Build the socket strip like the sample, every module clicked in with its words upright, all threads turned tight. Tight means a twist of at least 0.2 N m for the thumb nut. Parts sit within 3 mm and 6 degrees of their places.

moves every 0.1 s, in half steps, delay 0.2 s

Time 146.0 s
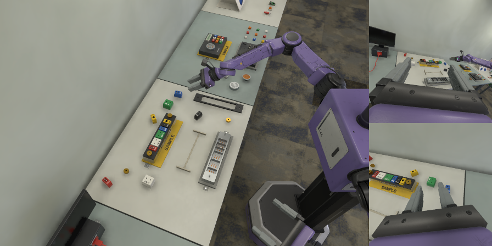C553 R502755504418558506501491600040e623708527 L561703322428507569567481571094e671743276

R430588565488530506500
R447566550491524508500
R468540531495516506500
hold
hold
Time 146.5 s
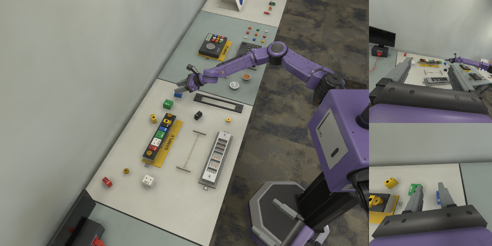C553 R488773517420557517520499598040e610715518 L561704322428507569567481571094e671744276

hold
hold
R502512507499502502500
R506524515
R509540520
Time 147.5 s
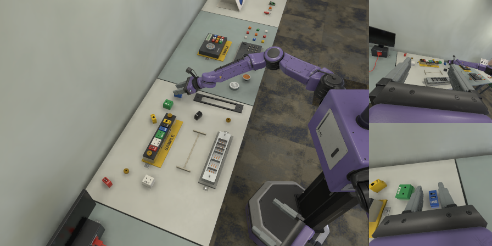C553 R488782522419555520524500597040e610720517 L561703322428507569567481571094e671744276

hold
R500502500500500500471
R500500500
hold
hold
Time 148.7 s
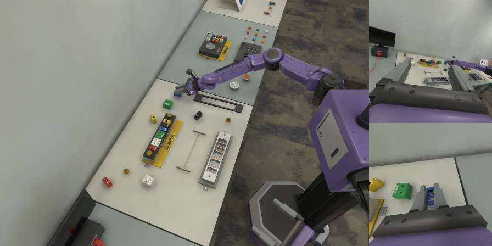C553 R488780521419555521525500597020e611718518 L561704322428507569567481571094e671744276

R557420400500506500500
R569448378
R576470366500504500500
R578486360500504500500
R578494357498504499500
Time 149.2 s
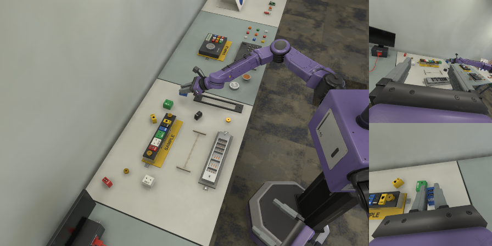C553 R499765503420555523528500596020e616711523 L561703322428507569567481571094e671744276

R579500356498504499500e480498487
R579500356500504500500e469498478
R579502356500504500500e458494466
R579502356500506500500
R581502357
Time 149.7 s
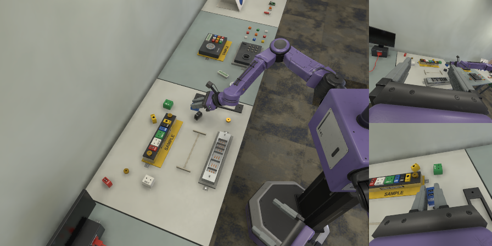C553 R514764476420555525530500595020e613710520 L561703322428507569567481571094e672743276

R581502357500504500500
R581504357500504500500
R579508359500504500500
R574512365500504500500
R567518377500504500500
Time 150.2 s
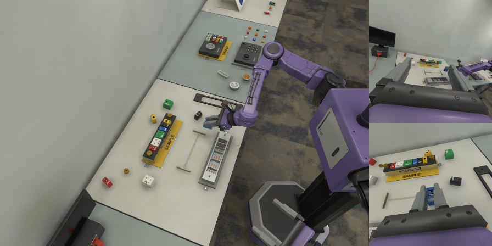C553 R530765448421555528533500594020e600706507 L561703322428507569567481571094e671743276

R556522401
R542522428
R526516457500502500500
hold
hold
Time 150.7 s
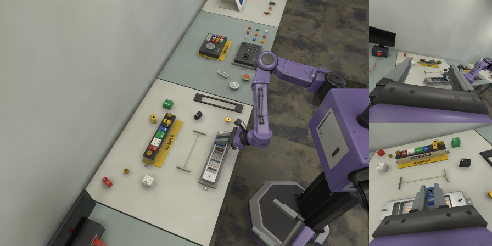C553 R540769429422555529535500594020e591706490 L561704322428507569567481571094e671743276

hold
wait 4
R498518499500500497500
R497534498
R497546498
R497542498
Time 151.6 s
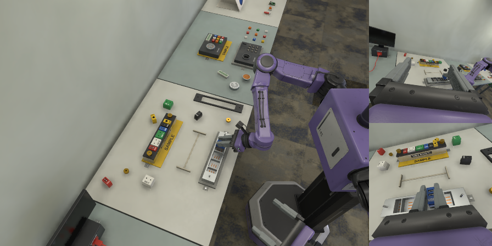C553 R541770428422555530536500593020e590707489 L561703322428507569567481571094e671743276

R500530497
hold
R500506500
hold
hold
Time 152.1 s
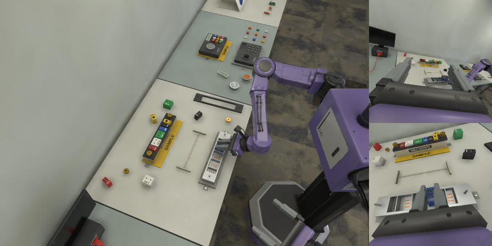C553 R541777428422556530536500593020e590710487 L561703322428507569567481571094e671743276

R500514500
R500528500
R500540500
R500546500
R500536500
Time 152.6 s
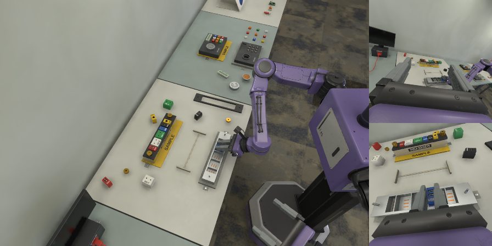C553 R541779428422555530536500593020e589712486 L561703322428507569567481571094e671743276

hold
hold
hold
R499514502
R499502502
R499500502
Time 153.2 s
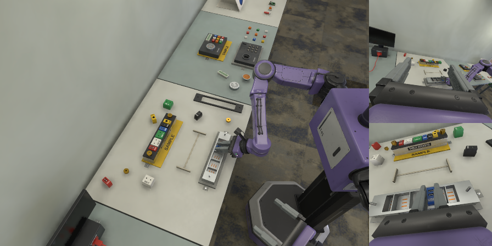C553 R541781428422554530536500593020e589713486 L562703322428507569567481571094e672743276

R500500500499500494512
R500500500
hold
R500498500500500500500
hold
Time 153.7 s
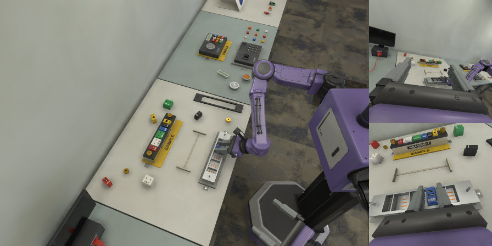C553 R541781428423556530536500593032e589712486 L561703322428507569567481571094e671743276

hold
hold
R501478496500494500500
R503458487498486499500
R508444448498472496500
R518446407498460493500
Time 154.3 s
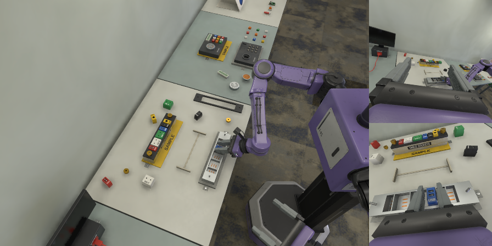C553 R540778427422556528534500594032e590711487 L561703322428507569567481571094e671743276

R525458369498456493500
R529472354499460494525
R527486370499468494500
R521494397500476497500
R514498437500484497500
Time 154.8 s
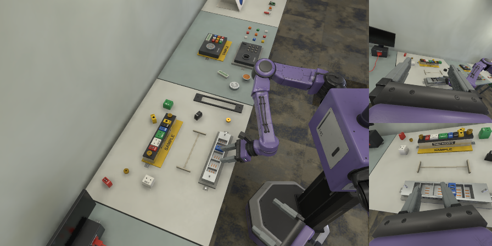C553 R545770405420559507509500600057e588709480 L561703322428507569567481571094e671743276

hold
hold
hold
hold
hold
B507500500
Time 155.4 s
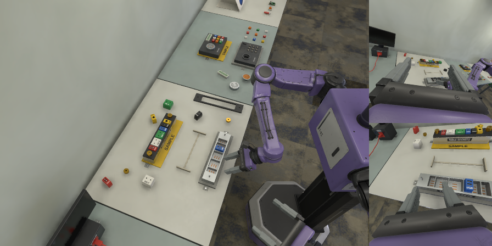C553 R547770397420560502502500600057e587709476 L561703322428507569567481571094e671743276

B519500499
B534500499
B547500499
B557500499
B563500498
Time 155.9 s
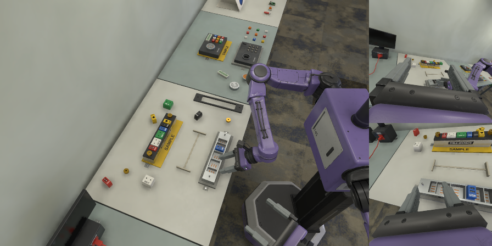C553 R535770397420560502502500600057e575709476 L550703322428507569567481571094e659743276

B566500498
B565500498
B561500498
B553500498
B543500499
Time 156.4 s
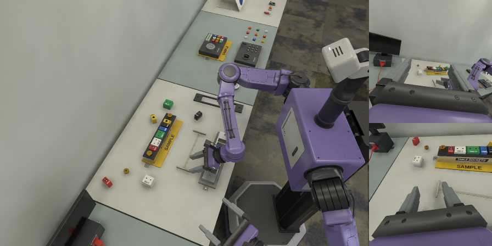C553 R502770398420560502503500600057e543709476 L516704323429507570568481571094e626743276

B530500499
B515500499
B504500496
B499500487
B499500474
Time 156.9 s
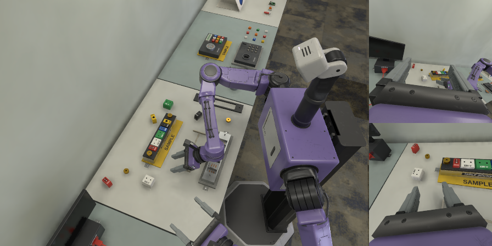C553 R488770399420561503503500600057e530709477 L501704324429507570568480570094e612743276

L498500503 B500500461
L493502505 B500500449
R498502503 L495500506 B500500439
R502500504 B500500431
B500500425
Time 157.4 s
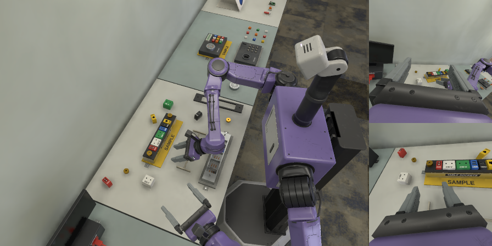C553 R490770418422560514518500598057e542709489 L492704341440507580578480560094e594743278

L500500503 B500500420
B500500418
B501500418
B500500419
B500500423
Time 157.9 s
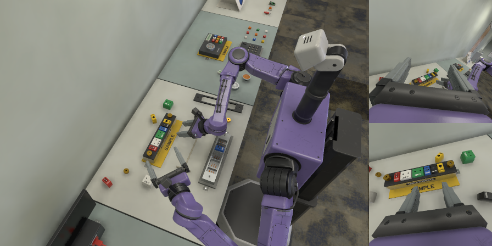C553 R499770453429560535544500590057e569709507 L480704379465507593591481536094e560743290

B500500429
B500500438
L500500497 B500500447
B500500458
B500500470
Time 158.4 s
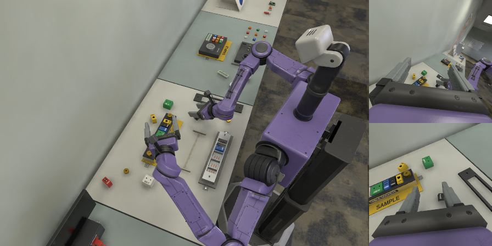C553 R515770480439560551564500576057e596709516 L479704413488507599597481513094e535743307

R498498499 L500500497 B500500483
R498498496 L499500494
hold
hold
R500500500
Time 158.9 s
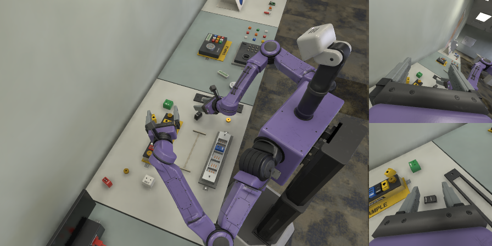C553 R520770486442560555569500572057e602709517 L480703421494507600598481507094e530743312

hold
hold
R500500500
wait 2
R497518498
R494536495500498500500
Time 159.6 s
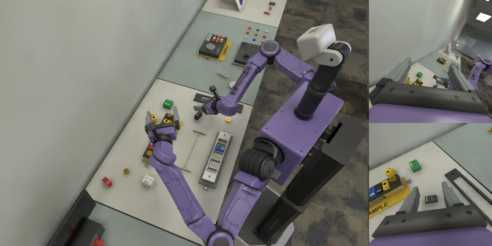C553 R519770486442560555569500573057e602709517 L479704421494507600598481507094e530743312

R489558494
R488568493
R491566493
R495558496502498501500
R497538498
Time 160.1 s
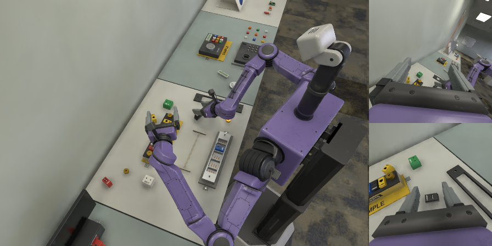C553 R518779485442560555568500573057e599715515 L479704421494507600598481508094e530743312

hold
R500508500
R500502500499500502471
hold
hold
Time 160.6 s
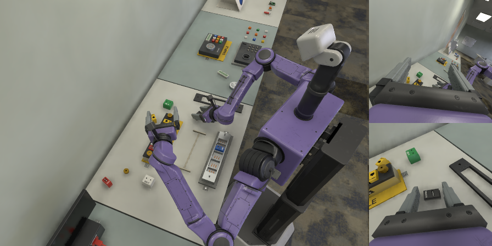C553 R517785484441560555568500574057e599718514 L480704421494507600598481507094e530743312

hold
hold
hold
R501484498500492500500 L496514512490492500463
R500468497500484500500 L488532524478482498500
R499450492500466500500 L479556545466468498500
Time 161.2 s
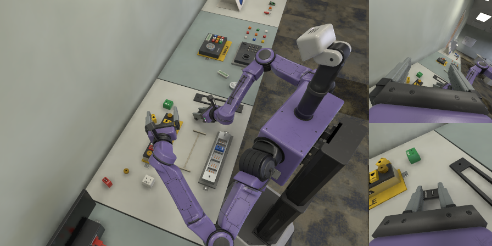C553 R517785484441560554568500574038e599718514 L479704421494507600598481508093e530743312

R500442484500450497500 L474572558458456495500
R504440475496438492500 L470584570455446492500
R509440463493430487500 L467592576455440489500
R516448454491426483500 L466594578456436488500
R521452445492424481500 L466594575460432486500
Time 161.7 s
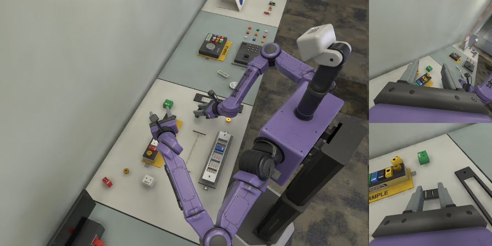C553 R517775482430562536546499589038e610713522 L475716430471531590592482536057e523727310

R528460436495422481500 L464592574464430484500
R532466428498422483500 L465590572468430482500
R539474419498422486500 L467590573472430480500
R544482412500422490500 L470592573473430479500
R553490402501424493500 L473594576478428480500
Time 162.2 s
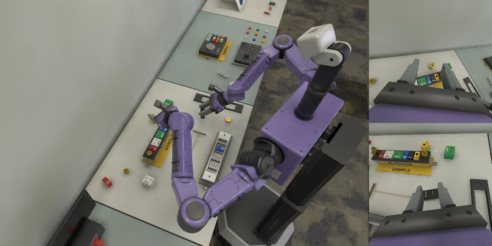C553 R522767470430571498496499600038e621707527 L468735445443557559565488575057e503698332

R558496392500424497500 L473596578481428479500
R561500388497424500500 L475600583483430479500
R561504388495422503500 L475602585486430479500
R559510394492422507500e490512497 L480602583489430481500
R556512404491424508500e488528498 L482596580492430481500
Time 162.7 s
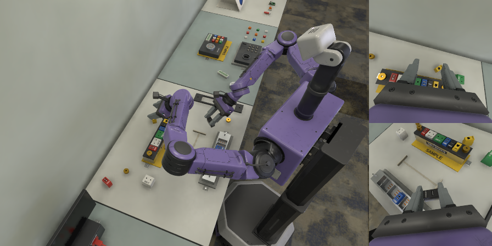C553 R532765451442574465448500585038e622703527 L462753459434572520523494597057e496688373

R549514416487426510500e488548498 L487586571494434485500
R542514428483432512500e489562501 L490574561497438488500
R534512445480444512500e500572503 L495558545497450495500
R524508460478458511500 L496538530497462500500
R517506475484474508500 L499522517498476503500
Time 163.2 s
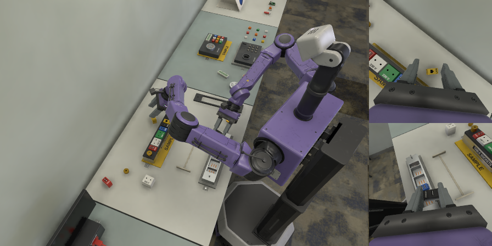C553 R542768434463567436414500550038e620711527 L458771474440579487478499598057e503700404

L499508507499488502500
hold
L500500500
hold
hold
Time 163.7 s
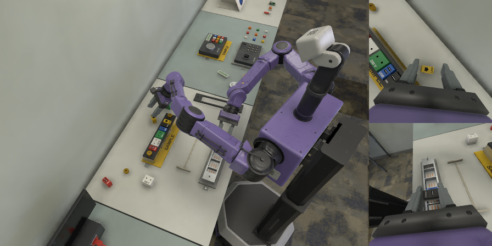C553 R545769430470560425407500537038e621718527 L458775477442579478465500594057e506705411

hold
R500500500
hold
hold
R500520500500498500500
R502538501
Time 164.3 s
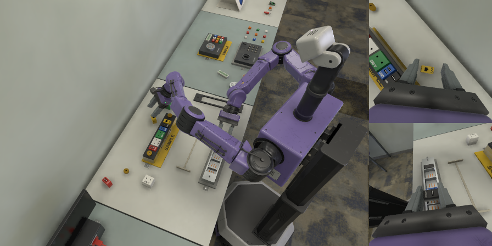C553 R545769430470560426407500537038e621718527 L458775477442579478465500594057e506705411

R503550500500496500500
R503546500
R501532498
R500518500503500500500
hold
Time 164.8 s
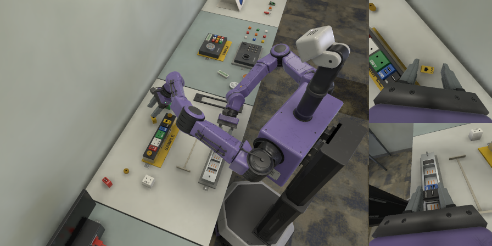C553 R545776430472560425406500535038e620723527 L457775477442579478465500594057e506705411

hold
hold
hold
R500514500
R500528500
R500540500
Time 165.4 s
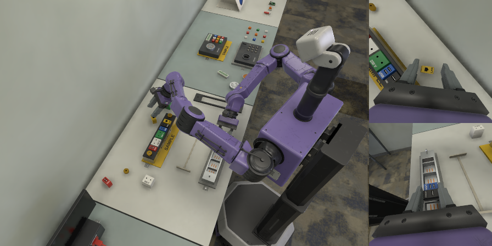C553 R545777430472560426406500535038e620723527 L457775477442579478465500594057e506705411

R499546502
R499538502
R499536502
hold
hold
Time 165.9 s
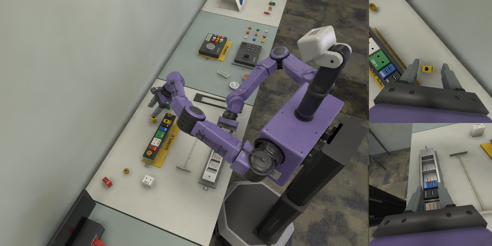C553 R545780430471559425406499535038e620725526 L458774477442579478465500594057e506705411

R500514500
R500504500
R500500500
R500500500502500497512
hold
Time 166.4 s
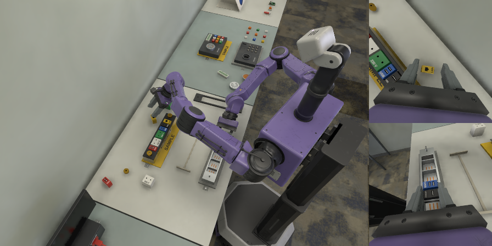C553 R545780430471559425407499535038e620725526 L458775477442579478465500594057e506705411

R500500500501500498500
hold
hold
hold
L500524497
L498546496500498500500
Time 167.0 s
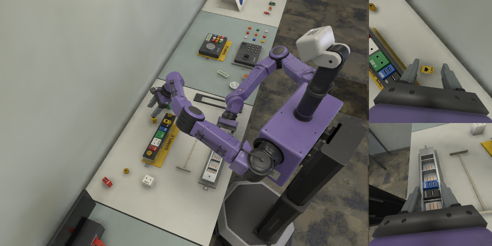C553 R545780430472560425407500536050e620725526 L457775477442579478465500594057e506705411

L497564495
L498564496
L498546499
L501526498
hold
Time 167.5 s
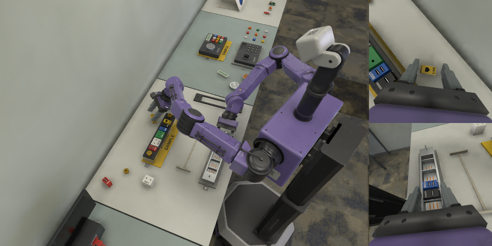C553 R545780430472560425407500536050e620725526 L457784476443579478464500593057e507710412

L501502498500500500471
L500500500
hold
hold
hold
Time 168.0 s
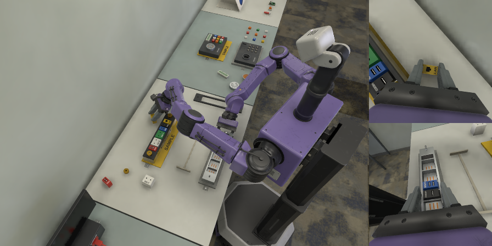C553 R545780430472560425407500536050e620725526 L457786476443579478464500593038e507711412

hold
R499482502500504500500 L500484500500508500500
R498462503500512500500 L500466503500518500500
R494442513500530500500 L505444504502536501500
R493434525500548500500e526418513 L513432506500552500500
R491434547500562500500e545422518 L527428504500566500500
R490438567499570502500e566458520 L542430505500574500500
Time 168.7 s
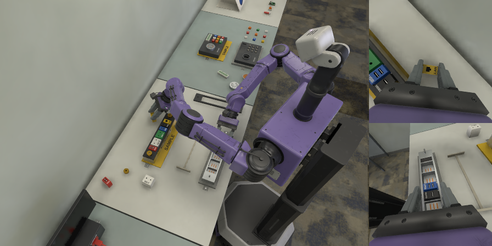C553 R544775431465561428410500543050e622717528 L457781477440579484475500597038e504705407

R489448594499574502500 L559440503500576500500
R488458621499576502500 L574448503500578500500
R488470644499578502500 L591460501500578500500
R489484658499578502500 L605472497500578500500
R491494662500578500500 L616484495500578500500
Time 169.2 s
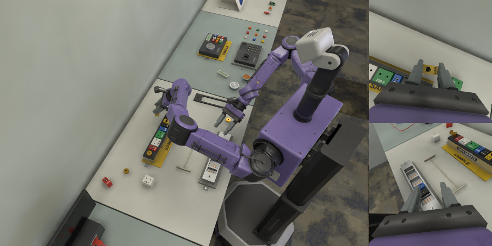C553 R543764447437560452439499579050e638714532 L467768477440578515524500597038e498695389

R491498662500578500500 L626492493498578499500
R495502660500578500500 L629498493498580499500
R497502661500580500500 L631500492500580497500
R500502661500580500500 L631500492500580497500
R501500659501580498500 L633500491501580498500e494500459
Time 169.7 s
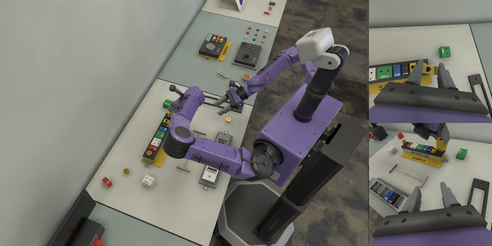C553 R541763478421560489486500599050e653717532 L490765477455579543570501572038e495693375

R501500659501578498500e501504498 L632502488500578500500
R503502656501578498500 L634502486500580500500
R506504650500576500500 L632504485498580499500
R507502639500570500500 L632504485498580499500
R507502616500558500500 L632502485500578497500
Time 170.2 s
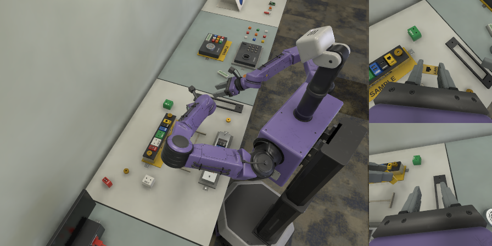C553 R541763508426560530537500593050e654717532 L516765475483579560597501526038e495693369

R507502587501544498500 L633502484500578497500
R505504555501528498500 L633502481501580498500
L631502479500580500500
L627502479500576500500
R500500503 L619500479498570499500
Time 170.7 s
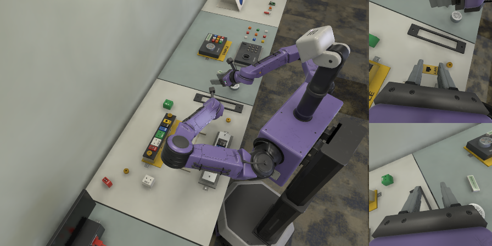C553 R542763527439560552565500576050e651717532 L541765472516579560596500473038e495692371

L598500483498558499500
L574500487500546497500
L546502493
hold
L508502499500506500500
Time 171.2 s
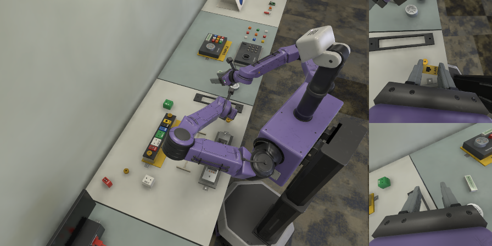C553 R542763528440560553566500575050e650717532 L562765468539579548577500436038e496692378

hold
L500500500
hold
B500500501
B499500509
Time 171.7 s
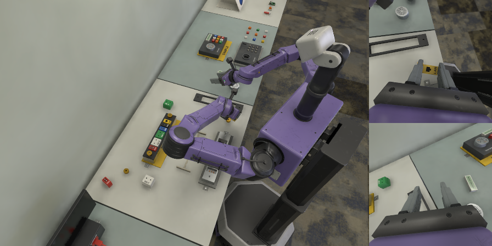C553 R542763528440560553566500575050e650717532 L563765468541579546574500433038e496693378

B497500524
R498498499 B495500543
R497498495 L498498496 B493500558
B492500568
L498500496 B491499572
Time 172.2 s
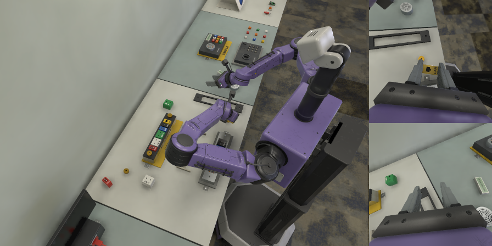C553 R530763518435560547558500581050e638717534 L558765461536579550581500441038e500692365

B491499570
R500500500 B492500563
B494500551
B496500536
R500500503 L500500503 B498500518
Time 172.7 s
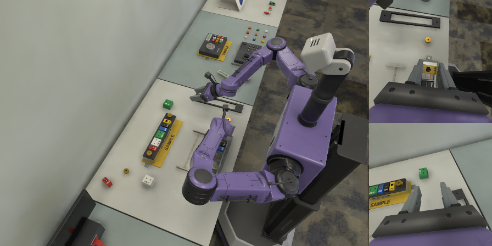C553 R509763492426560531538500592050e610717532 L550765442524579557592500461038e515693336

R502500504
R503500505
hold
hold
hold
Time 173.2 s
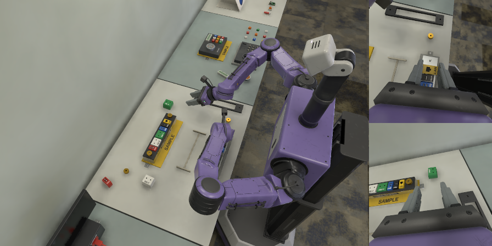C553 R507763489425560528535500594050e607717532 L549765440522579558593500464038e518693332

hold
hold
hold
L503518500
L503536500
